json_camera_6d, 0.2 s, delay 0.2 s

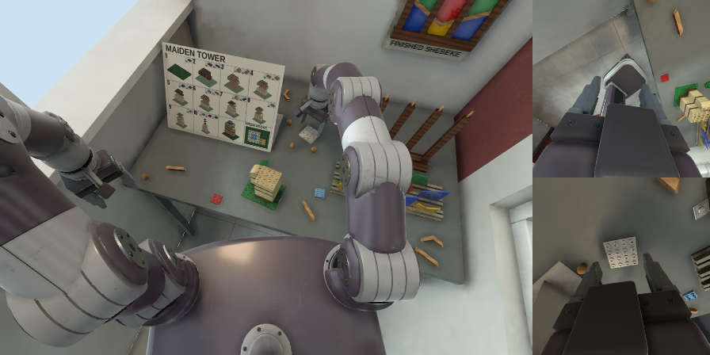R 168 -191 929, 0 46 89, 74 60 -31, 75. L -364 37 610, 0 47 88, 79 -55 29, 71. Base. Camera 784, 0 -47 -88
{"right": {"position": [0.168, -0.191, 0.929], "rotation": [0.672, -0.656, 0.345, 0.741, 0.595, -0.311], "gripper": 0.075}, "left": {"position": [-0.364, 0.037, 0.610], "rotation": [-0.618, -0.693, 0.373, 0.786, -0.546, 0.289], "gripper": 0.071}, "base": [0.000, 0.000, 0.000]}

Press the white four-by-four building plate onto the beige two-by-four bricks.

{"right": {"position": [0.169, -0.173, 0.961], "rotation": [0.672, -0.655, 0.346, 0.741, 0.595, -0.311], "gripper": 0.075}, "left": {"position": [-0.364, 0.037, 0.611], "rotation": [-0.618, -0.693, 0.372, 0.786, -0.546, 0.289], "gripper": 0.071}, "base": [0.000, 0.000, 0.000]}
